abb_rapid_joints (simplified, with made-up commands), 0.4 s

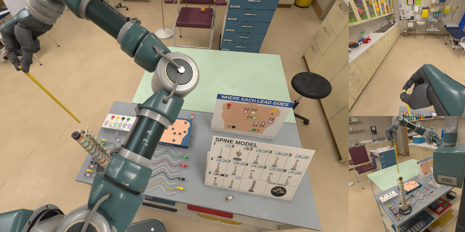R joints 108 40 -73 86 138 -79 12, 454 -5 698, -52 33 -79, 52 85 1, 0, tips 15 37 124, 16 56 126, 6 44 68, -10 41 61, -22 40 55. Torso joints 898. Base. Camera 20 -324 969, 57 -8 -82, -20 -98 -5
MoveAbsJ [107.8,39.9,-73.4,86.2,138.1,-79.3,12.0], v10, fine, tool0;
g_MoveTo 0.0;
Set_thumb [15.1,36.8,124.4];
Set_index [16.2,56.0,125.7];
Set_middle [6.3,43.8,68.3];
Set_ring [-9.6,41.5,61.0];
Set_little [-21.7,40.1,54.8];
Set_torso [897.8];
Set_base [0.0,0.0,0.0];

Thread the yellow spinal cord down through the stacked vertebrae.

MoveAbsJ [105.8,41.1,-72.9,87.6,138.5,-77.8,11.3], v30, fine, tool0;
Set_thumb [15.8,42.5,122.7];
Set_index [17.0,50.5,124.0];
Set_middle [6.3,43.7,68.1];
Set_ring [-9.6,41.1,61.2];
Set_little [-21.5,40.1,54.7];
